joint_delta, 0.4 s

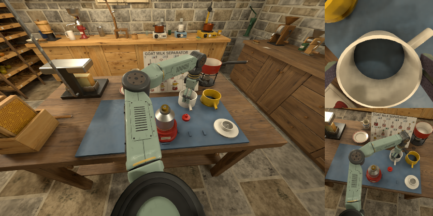R joints -15 105 94 74 74 90 66, 787 -234 67, 0 0 -100, -82 57 0, 120. Torso joints 616. Base. Head -5 45. Camera 237 -7 528, 70 -6 -71, -9 -100 0

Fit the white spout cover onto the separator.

R495494504497505496510500
